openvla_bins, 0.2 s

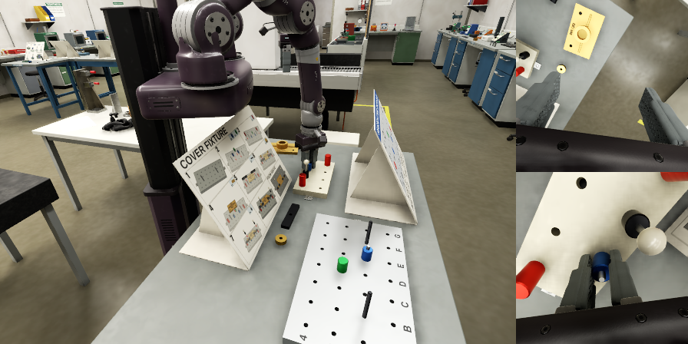R 183 -24 1005, 3 87 49, -91 23 -36, 21. L 108 -419 1110, 3 87 49, -1 -49 87, 94. Base. Camera 521, -4 -87 -49

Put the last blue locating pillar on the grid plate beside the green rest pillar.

128 128 128 128 128 128 0 128 128 128 128 128 128 255 128 128 128
